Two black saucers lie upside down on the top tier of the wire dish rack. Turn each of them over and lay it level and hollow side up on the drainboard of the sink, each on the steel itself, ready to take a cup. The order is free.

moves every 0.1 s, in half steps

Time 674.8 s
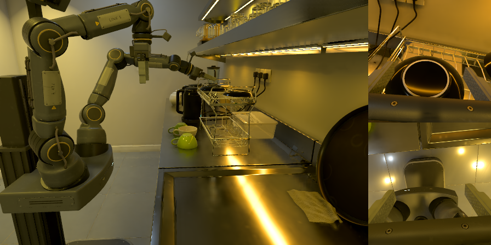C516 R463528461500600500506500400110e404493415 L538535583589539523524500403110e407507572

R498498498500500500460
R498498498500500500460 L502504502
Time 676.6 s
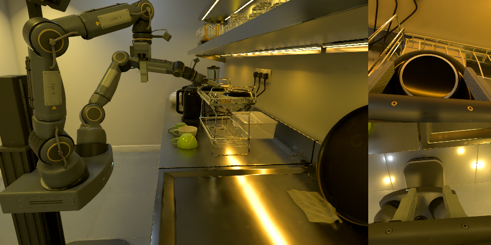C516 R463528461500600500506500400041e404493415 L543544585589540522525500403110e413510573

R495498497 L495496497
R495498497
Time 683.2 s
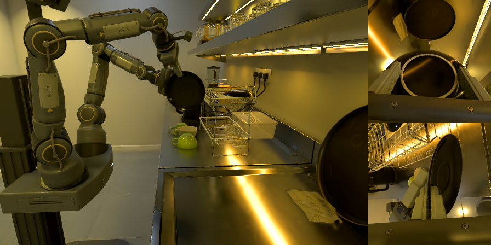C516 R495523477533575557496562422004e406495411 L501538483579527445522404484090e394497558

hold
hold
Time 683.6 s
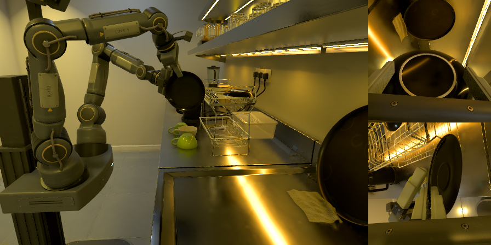C516 R495523478533575557496562421004e407495411 L501538483579527445522404484110e394497558

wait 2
R495500493498500498500 L499500504
R494504483494498497500 L499498510
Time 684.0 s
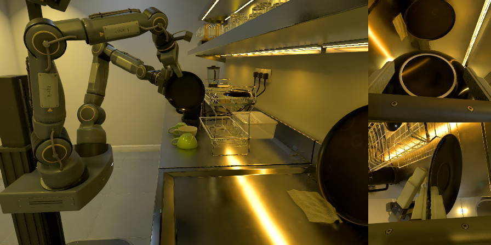C516 R495523478533575557496562421004e406495411 L501538483579527445522404484110e394497558

R493516463485494496500 L503498520504500499500
R496532440475490495500 L508496529510498497500
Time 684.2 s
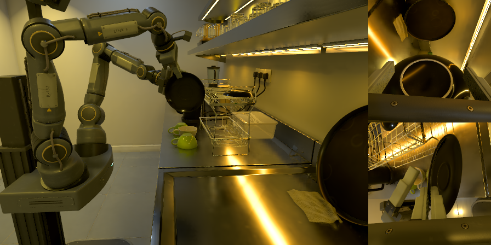C516 R495525474533577554498558418004e405494410 L502538485579528445522404483110e394497559

R505554421465486493500 L515496532518498496500
R516572411456482492500 L518496530527500494500
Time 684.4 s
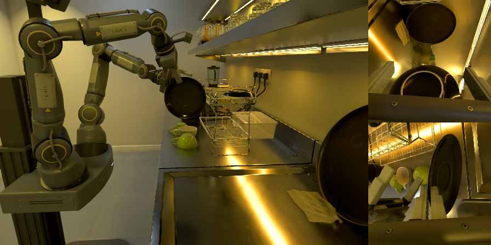C516 R495530466532583546504547412004e405495409 L503538488580529448520405478110e394497560

R528584409452482490500 L522498529537500493500
R536592410450482491500 L522500525541498492500
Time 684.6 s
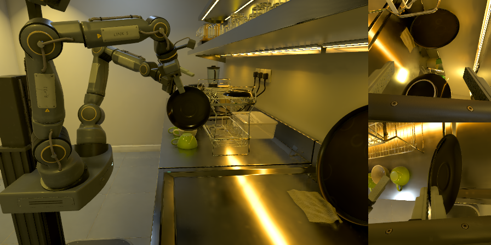C516 R498539457532589533511531406004e406495409 L506538492581534452518408465110e394497559

R541594416452480490500 L524498525543498492500e507496481
R543596413450480491500 L531494532545498492500e517500490
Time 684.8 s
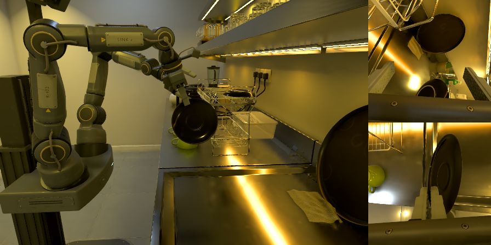C516 R502549448533592519519514403004e409495410 L508538494582539458515414451110e394496556

R545594415450482491500 L542492543545498492500
R545592415450482491500 L553486549543498490500
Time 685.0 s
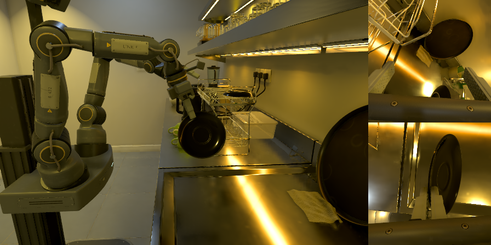C516 R506557441535593509524500403004e412496412 L512538497583542463514420441110e397497556

R545592415452480490500 L565482562545498490500
R545592415452480488500 L574478571545498492500
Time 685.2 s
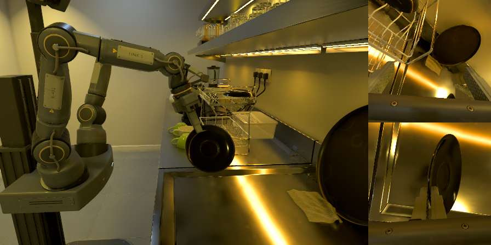C516 R512569430539592492532479408004e416497413 L520536504585545472511433427110e401497555

R545592415450482489500 L579478574545498492500
R545588417450482491500 L581486574543498490500
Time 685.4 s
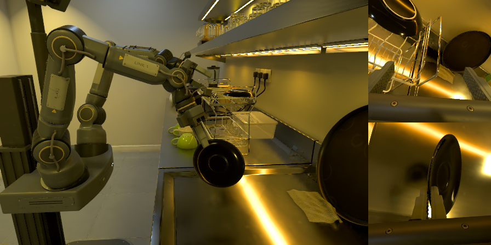C516 R517579421543588479537462415004e421498416 L528534511586546480510446417110e406499555

R547588417450482491500 L582496569545498490500
R547588417450480489500 L582506565545498490500
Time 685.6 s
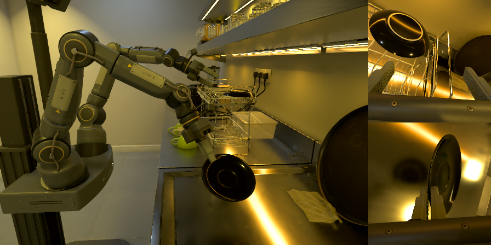C516 R522588412547582467541447426004e427501420 L537533519588546488509459409110e412501555

R546586421454482488500e575544578 L576512554545498490500
R539580428458484490500 L565516544543498490500
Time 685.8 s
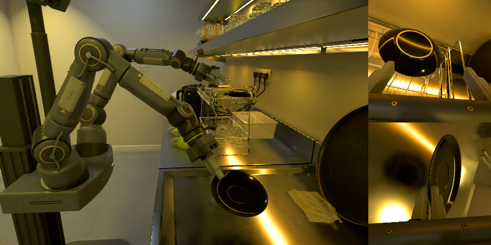C516 R527598404553573457544433439004e435505427 L545535525589544496509475404110e419503553

R532574437465488493500 L549516532539498493500
R525568446473490494500 L533512518531498494500
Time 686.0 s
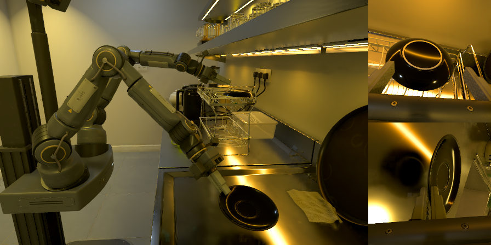C516 R531607397557566451545425451004e443512437 L551537529591542503509489401110e423505551

R519556459483494494500 L519506509522498495500
R510546470489496495500 L508502503514500496500
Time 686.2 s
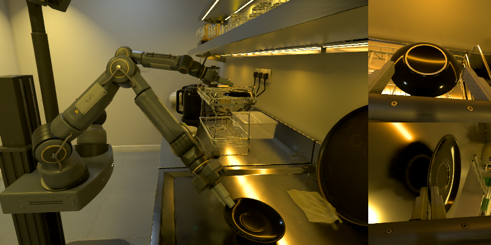C516 R533613392559562448546422458004e449520445 L554538530591540507509497400110e425506549

R506534483494498497500
R503524492495500497500 L498498498502500498500
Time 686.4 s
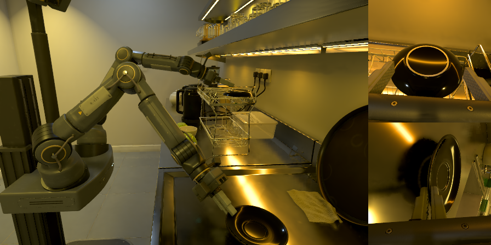C516 R534617390560561448545421460004e452524447 L554538530592539508509500400110e426506548

R499516496
R498516500
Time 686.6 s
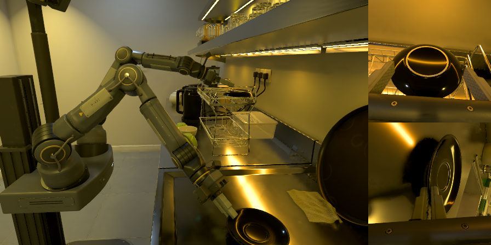C516 R534619390560559447544419461004e453525446 L554538530592539508509500400110e426506548

R496514499
R496512499 L498500500
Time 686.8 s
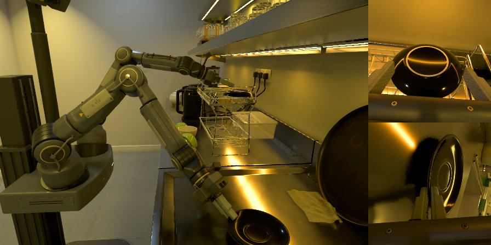C516 R534620390561558446543419461004e454526446 L554538530592539508509500400110e426506548

R496510499
hold
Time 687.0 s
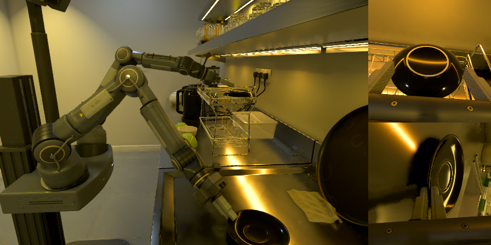C516 R534620390561557446543418462004e454526445 L554538530592539508509500400110e426506548

hold
hold
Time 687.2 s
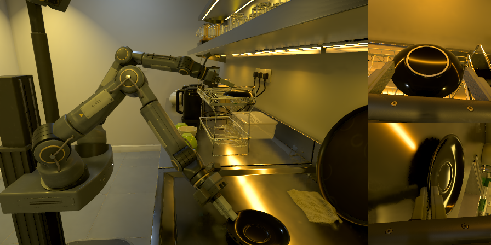C516 R534620390561557446543418462004e454526445 L554538530592539508509500400110e426506548

R496504499503500506511 L510500501
R496502499 L525504503
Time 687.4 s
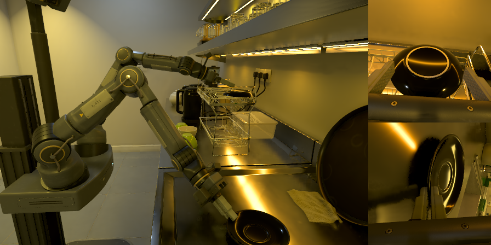C516 R534620390561558446543418461004e454526446 L556538530592539508509500400110e427506548

R496500499 L545510506
R494496499 L556514508
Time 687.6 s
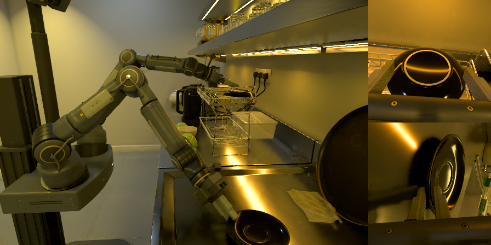C516 R534620390560559446544419461015e454526446 L561540531592539508509500400110e431509547

R492492501 L547516508
R487488506 L533516506
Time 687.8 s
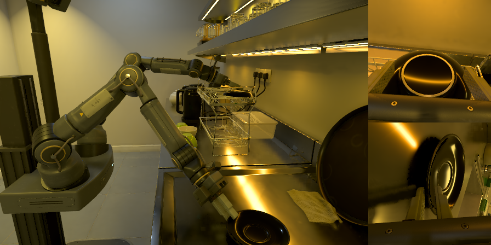C516 R534620390560559446545420461015e454526447 L566542532592539508509500400110e436513547

R478472515 L516512502
R471452522 L510512501
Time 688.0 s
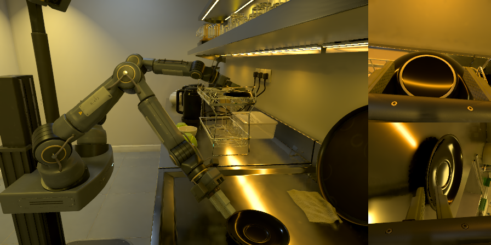C516 R532618391560560446545420461015e452523448 L568543532592539508509500400110e438515546

R471432522e453456523 L504506501
R474422520e447448509 L500502500
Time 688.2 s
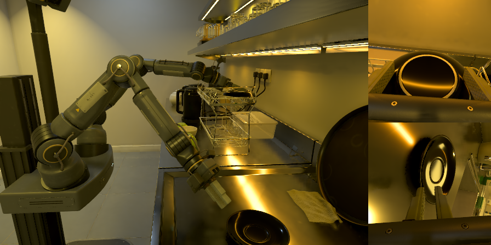C516 R529609394560560447545420461015e446518450 L569544532592539508509500400110e439515546

R482432515
R487452508
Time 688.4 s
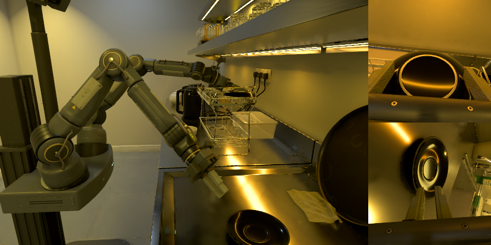C516 R527603396560560447545420460015e441513449 L569544532592539508509500400110e439515546

R492476503
L498500500
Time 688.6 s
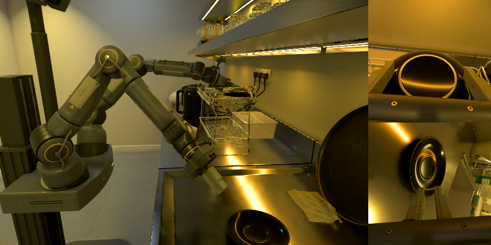C516 R527600396560560447545420460015e439510447 L569544532592539508509500400110e439515546

hold
hold
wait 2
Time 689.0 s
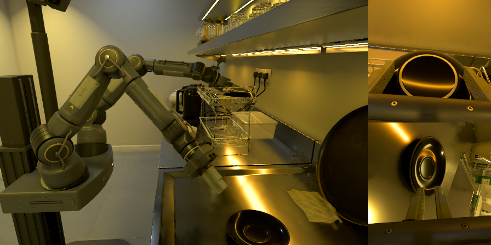C516 R527600396560560446545420461015e439510447 L569544532592539508509500400110e439515546

R498498500500500498525 L498498498500500500460
L498498500500500500460
